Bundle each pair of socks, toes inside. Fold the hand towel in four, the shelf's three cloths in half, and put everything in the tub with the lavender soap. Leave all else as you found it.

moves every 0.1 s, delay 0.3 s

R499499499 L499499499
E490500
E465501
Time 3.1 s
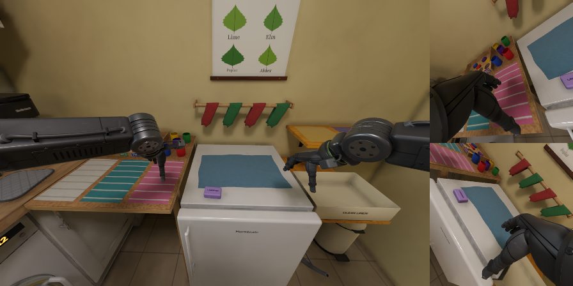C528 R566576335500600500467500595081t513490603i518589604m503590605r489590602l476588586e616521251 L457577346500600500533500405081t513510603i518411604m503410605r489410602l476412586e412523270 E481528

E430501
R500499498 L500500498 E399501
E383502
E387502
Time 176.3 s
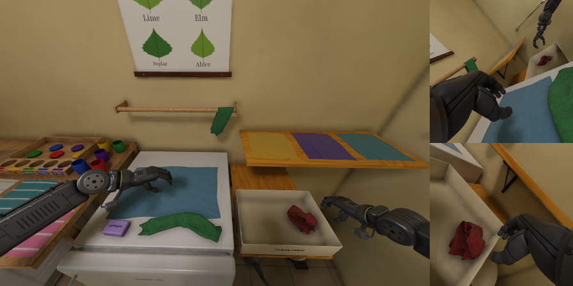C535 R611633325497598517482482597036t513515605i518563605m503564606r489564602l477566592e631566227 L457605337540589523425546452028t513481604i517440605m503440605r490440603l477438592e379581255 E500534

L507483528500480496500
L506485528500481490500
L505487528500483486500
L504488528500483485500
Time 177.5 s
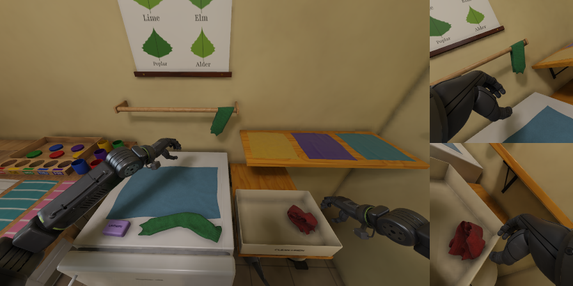C535 R611633325497598517482482597036t513515605i518563605m503564606r489564602l477566592e630566227 L463590366545578544484555418028t513481604i517440605m503440605r490440603l477438592e394593273 E500534

L504494520500483484500
L504495519500483484500
L504497517500483485500e535520508
L504498515500484485500
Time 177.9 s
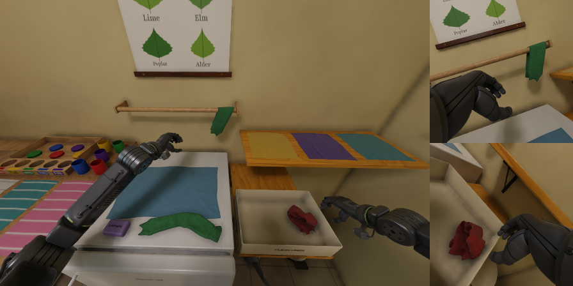C535 R611633325497598517482482597036t513515605i518563605m503564606r489564602l477566592e630566227 L465587374549570552510555417028t513481604i517440605m503440605r490440603l477438592e403601277 E500534

L503500513500487483500
L503501512500491481500
L502501511500495479500
L501502510500498480500
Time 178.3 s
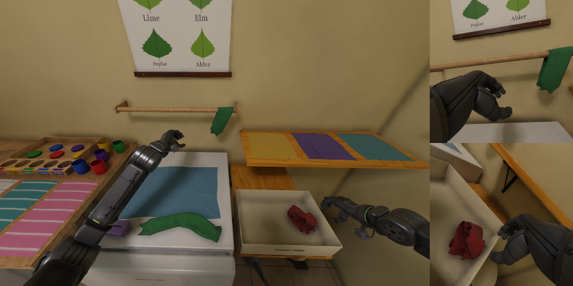C535 R611633325497598517482482597036t513515605i518563605m503564606r489564602l477566592e630566227 L466586381550561561535551421028t513481604i517440605m503440605r490440603l477438592e415607280 E500534

L500501506500499485500
L500500503
hold
hold
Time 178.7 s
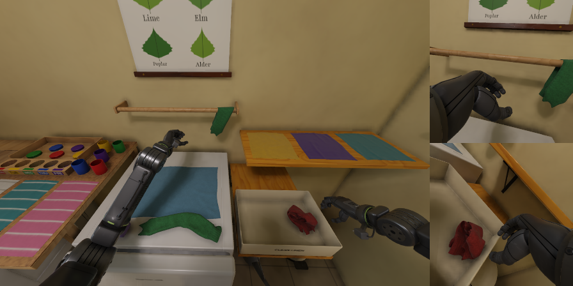C535 R611633325497598517482482597036t513515605i518563605m503564606r489564602l477566592e630566227 L468586385560548564551539423028t513481604i517440605m503440605r490440603l477438592e424613280 E500534

hold
L499501502501500493500
L500502505501500486500
L500503507500499480500
L500504508500499478500
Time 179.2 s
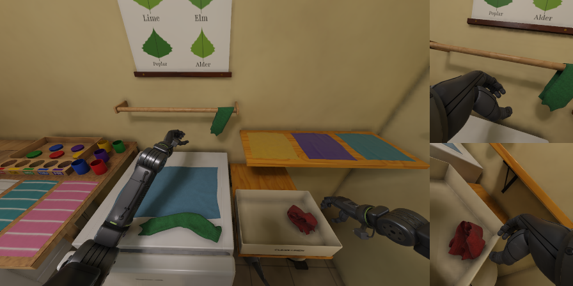C535 R611633325497598517482482597036t513515605i518563605m503564606r489564602l477566592e630566227 L468586386561546564552538424028t513481604i517440605m503440605r490440603l477438592e425613280 E500534

L500504508500499477500
L501505507500499477500e516507498
L501506507500499478500e512505498
L501506506500499478500e510504498
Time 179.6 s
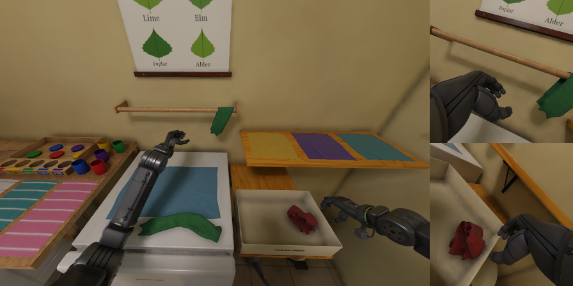C535 R611633325497598517482482597036t513515605i518563605m503564606r489564602l477566592e630566227 L468586388568534565558528424028t513481604i517440605m503440605r490440603l477438592e429615279 E500534

L500506506500499478500e512504498
L501506506500499477500e516505498
L501506506501499478500
L502506506501499478500
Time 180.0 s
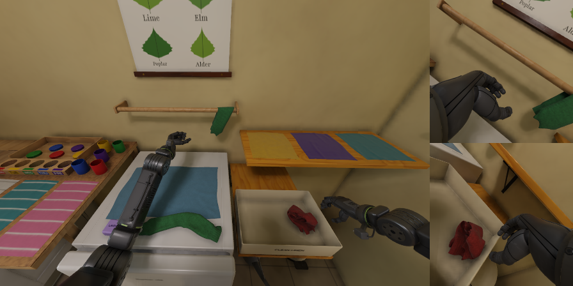C535 R611633325497598518482482597036t513515605i518563605m503564606r489564602l477566592e630566227 L469588391574515565564512424028t513481604i517440605m503440605r490440603l477438592e434617279 E500534

L502506506500499478500
L503506505500499477500
L503507505500499477500
L503507505500499478500
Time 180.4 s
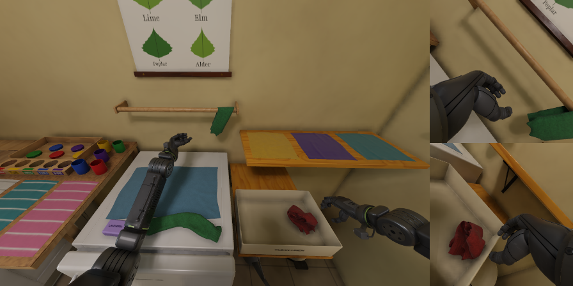C535 R611633325497598517482482597036t513515605i518563605m503564606r489564602l477566592e630566227 L470589393575495566566495425028t513481604i517440605m503440605r490440603l477438592e439619278 E500534

L504507506500499478500
L505507506500499478500
L506507506500499477500e517498503
L507508505500500478500e517497503
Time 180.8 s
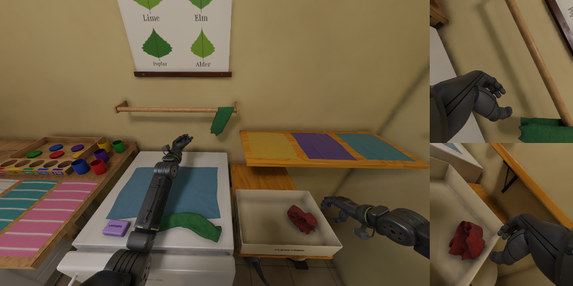C535 R611633325497598517482482597036t513515605i518563605m503564606r489564602l477566592e630566227 L471591395571476566563478425028t513481604i517440605m503440605r490440603l477438592e447620278 E500534

L508509505500500478500e517497503
L509510505500500478500
L512511505500500477500
L514511505500500477500
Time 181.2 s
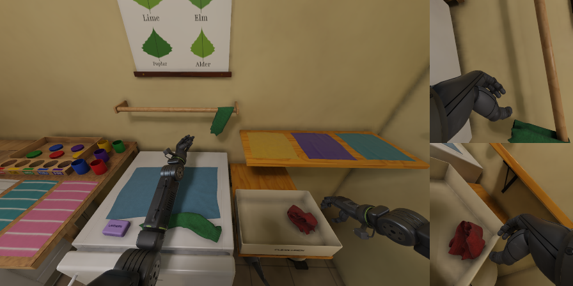C535 R611633325497598517482482597036t513515605i518563605m503564606r489564602l477566592e630566227 L473593398561457567554461425028t513481604i517440605m503440605r490440603l477438592e454619279 E500534

L516510504500500478500
L518510504500500478500
L521509505499500478500
L523507506499500478500
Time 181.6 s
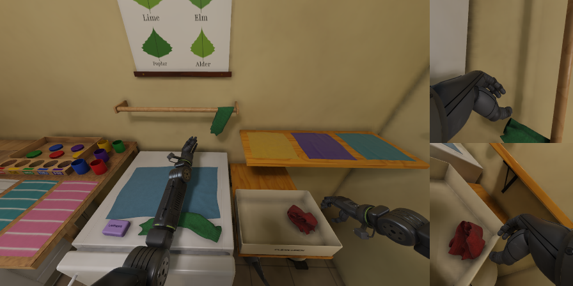C535 R611633325497598517482482597036t513515605i518563605m503564606r489564602l477566592e630566227 L476596400549444567544450425028t513481604i517440605m503440605r490440603l477438592e459617280 E500534

L527504507500500480500e516482514
L533502509500500483500e513478518
L546500511500500486500e515466527
L554499513499500490500e520451534
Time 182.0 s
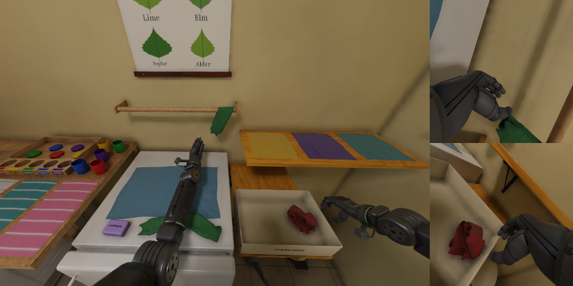C535 R611633325497598517482482597036t513515605i518563605m503564606r489564602l477566592e630566227 L482599402533433567529440426028t513481604i517440605m503440605r490440603l477438592e465614282 E500534

L542498509499499495500e518455528
hold
hold
hold
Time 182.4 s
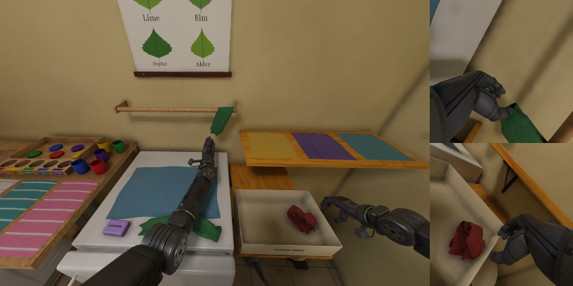C535 R611633325497598517482482597036t513515605i518563605m503564606r489564602l477566592e630566227 L497600405521428566517436425028t513481604i517440605m503440605r490440603l477438592e470604290 E500534

hold
hold
hold
hold
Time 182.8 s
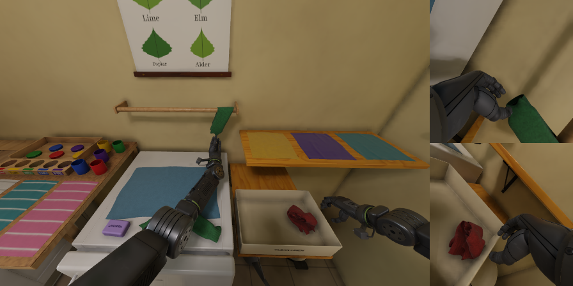C535 R611633325497598517482482597036t513515605i518563605m503564606r489564602l477566592e630566227 L502599407519428567517435426028t513481604i517440605m503440605r490440603l477438592e473597294 E500534

hold
L498499498
hold
hold
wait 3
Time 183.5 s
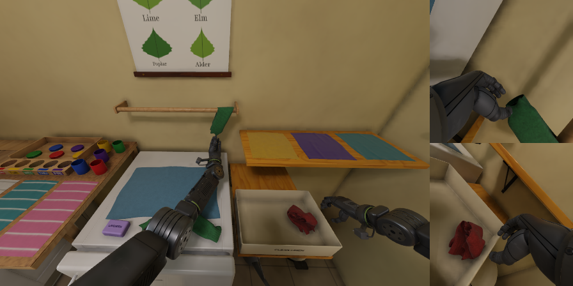C535 R611633325497598517482482597036t513515605i518563605m503564606r489564602l477566592e630566227 L502599407519428567517435426028t513481604i517440605m503440605r490440603l477438592e473598293 E500534

Le493498504
hold
Le488495508
hold
Le488493509
hold
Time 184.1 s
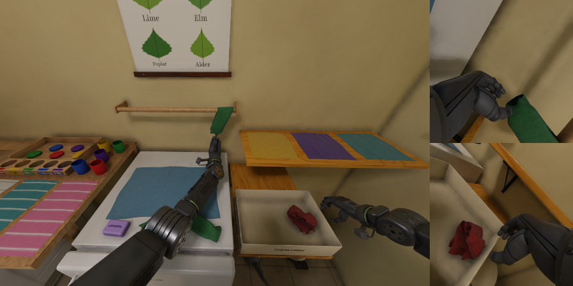C535 R611633325497598517482482597036t513515605i518563605m503564606r489564602l477566592e630566227 L502599407519428567517435426028t513481604i517440605m503440605r490440603l477438592e471598294 E500534

Le490491509
Le492489508
L498497499
L498494499e489493507
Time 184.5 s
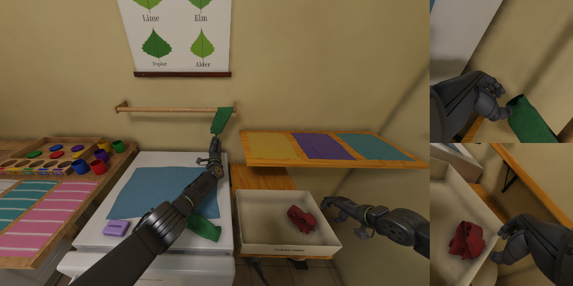C535 R611633325497598517482482597036t513515605i518563605m503564606r489564602l477566592e630566227 L502599407519428567517435426028t513481604i517440605m503440605r490440603l477438592e467596297 E500534

L498489497e485497506
L499485495e480499505
L499484493e480500504
L500485491501501500500
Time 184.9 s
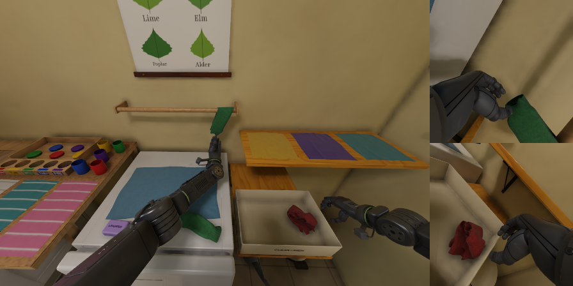C535 R611633325497598517482482597036t513515605i518563605m503564606r489564602l477566592e630566227 L502599407519428567517435426028t513481604i517440605m503440605r490440603l477438592e465594299 E500534

L500485490
L500486490
L500486491
L501485493
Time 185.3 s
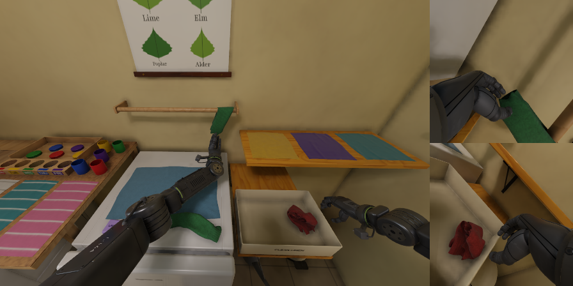C535 R611633325497598517482482597036t513515605i518563605m503564606r489564602l477566592e630566227 L502594405519428567517435426028t513481604i517440605m503440605r490440603l477438592e458593300 E500534

L501484495
L501488497e497496503
hold
hold
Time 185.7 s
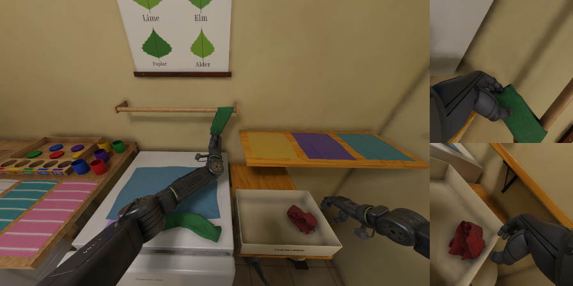C535 R611633325497598517482482597036t513515605i518563605m503564606r489564602l477566592e630566227 L502590402520428567517435426028t513481604i517440605m503440605r490440603l477438592e453595300 E500534

hold
hold
hold
Lt500497500i500503500m500503500r500505500l500504500
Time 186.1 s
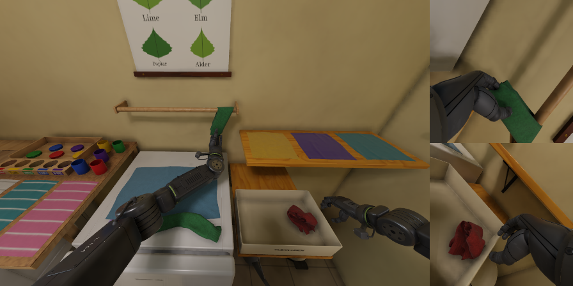C535 R611633325497598517482482597036t513515605i518563605m503564606r489564602l477566592e630566227 L503587402520428566517436425028t513481604i517440605m503440605r490440603l477438592e452593300 E500534

Lt500496500i500504500m500504500r500506500l500505500
Li500504500m500504500r500506500
Lt500497500i500504500m500504500r500506499l500505500
Lt500497500i500504500m500504500r500506500l500505500
Lt500497500i500504500m500504500r500506500l500505500
Lt500497500i500504500m500505500r500505500l500505500
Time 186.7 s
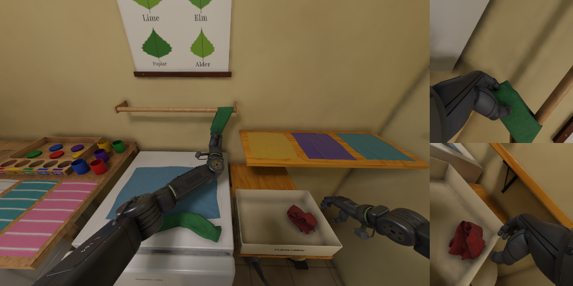C535 R611633325497598517482482597036t513515605i518563605m503564606r489564602l477566592e630566227 L503587402520428566517436425022t513478604i517444605m503443605r490445603l477442592e452593301 E500534

Lt500496500i500505500m500505500r500506500l500505500
Lt500496500i500505500m500505500r500506500l500505500
Lt500496500i500505500m500505500r500505500l500505500
Lt500496500i500505500m500505500r500506500l500505500
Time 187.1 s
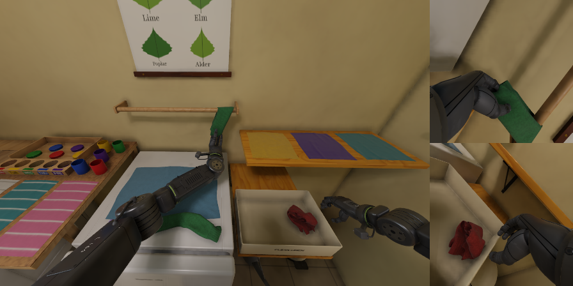C535 R611633325497598517482482597036t513515605i518563605m503564606r489564602l477566592e630566227 L503587402520428566517436425014t513475604i517448605m503448605r490452602l477448592e452593301 E500534

Lt500496500i500505500m500505500l500505500
Lt500496500i500505499m500505500l500505500
Lt500496500i500506499m500505500r500502499l500504500
Lt500495500m500505500
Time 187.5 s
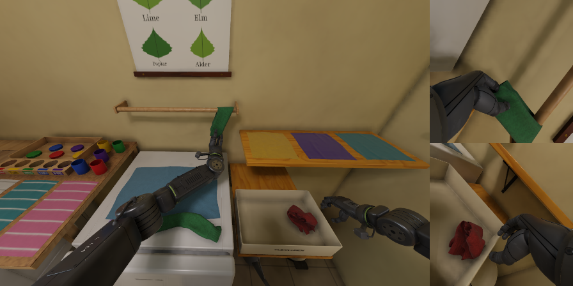C535 R611633325497598517482482597036t513515605i518563605m503564606r489564602l477566592e630566227 L503587402520428566517436425002t513470604i517455606m503455605r490459603l477455592e452593301 E500534

Lt500493500
Li500505498
Lt501483494i499509497m501506497
Lt504468484i498517492m502510494
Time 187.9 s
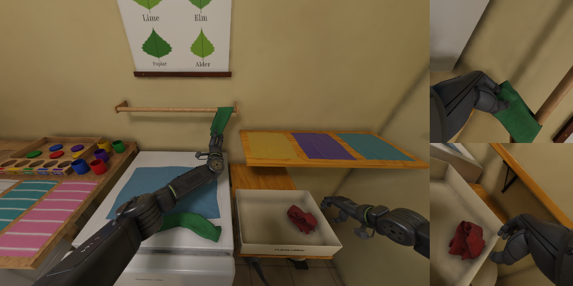C535 R611633325497598517482482597036t513515605i518563605m503564606r489564602l477566592e630566227 L503587402520428566517436425000t513469605i518457606m503459606r490462602l477459592e452593301 E500534

Lt507457471i496524486m502514491
Lt507457471i496525486
hold
hold
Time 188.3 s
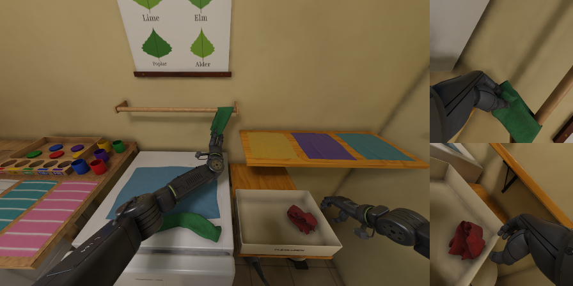C535 R611633325497598517482482597036t513515605i518563605m503564606r489564602l477566592e630566227 L503587402520428566517436425000t512468606i518458606m502460606r490462602l477460592e452593301 E500534

Lm502514492
L500496496501501501500
L502489489503504506500
L504481481506508512500
L505475476507511516500
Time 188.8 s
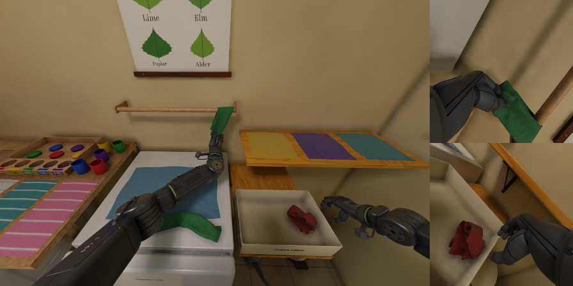C535 R611633325497598517482482597036t513515605i518563605m503564606r489564602l477566592e630566227 L503587402520428566517436425000t513466605i518458606m503460606r490462602l477460592e452593301 E500534

L506473475509512517500
L507472477509512518500e467488502
L507471479510511518500e470484503
L506470481511510518500e473481504
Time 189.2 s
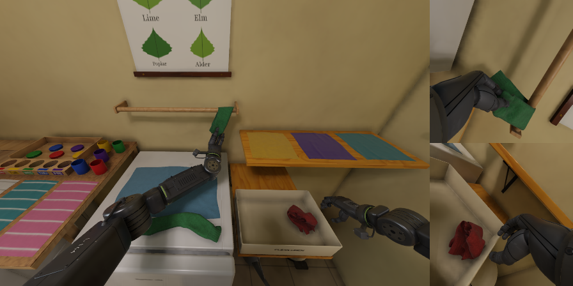C535 R611633325497598517482482597036t513515605i518563605m503564606r489564602l477566592e630566227 L505581396535428560518442420000t513466605i518458606m503460606r490462602l477460592e445594300 E500534

L506471482512510518500e476480504
L506471483512510518500
L505471483512509518500
L504472483512508517500
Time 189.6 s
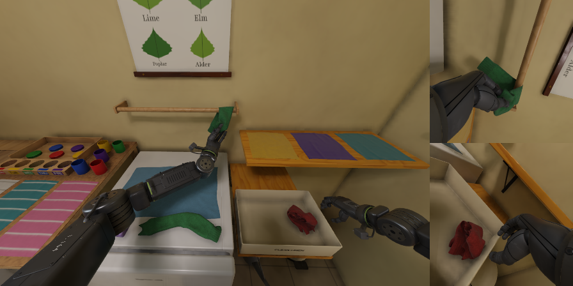C535 R611633325497598517482482597036t513515605i518563605m503564606r489564602l477566592e630566227 L508572389556431547518455412000t513466605i519458606m503460606r490462602l477460592e434590301 E500534

L504473483512508517500
L504473483513508517500
L504474483513508517500
L503476482514507517500
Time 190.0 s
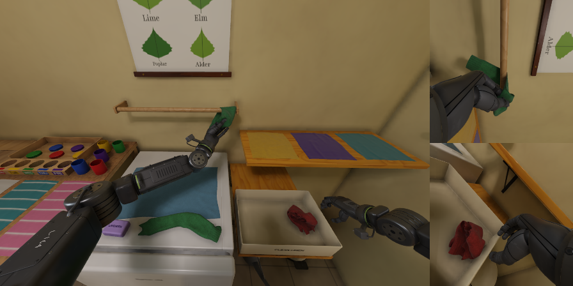C535 R611633325497598517482482597036t513515605i518563605m503564606r489564602l477566592e630566227 L511563383573439531517471406000t513466605i519458606m503460606r490462602l477460592e427583302 E500534

L503478482514507517500
L501479482514506517500
L501479481514506517500e487479499
L500481481515506517500e487480498
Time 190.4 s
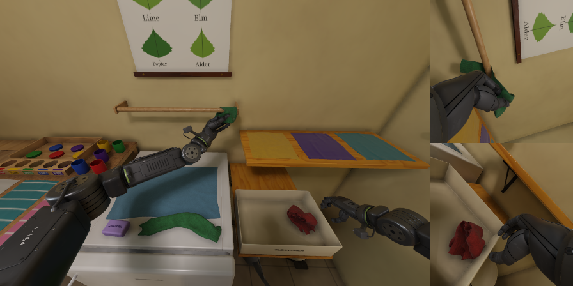C535 R611633325497598517482482597036t513515605i518563605m503564606r489564602l477566592e630566227 L513555377586452516512489401000t513466605i518458605m503460606r490462602l477460592e421576302 E500534

L501482480515506516500e488484497
L500484481515506516500e490488497
L500485480515506516500
L499486480516505516500
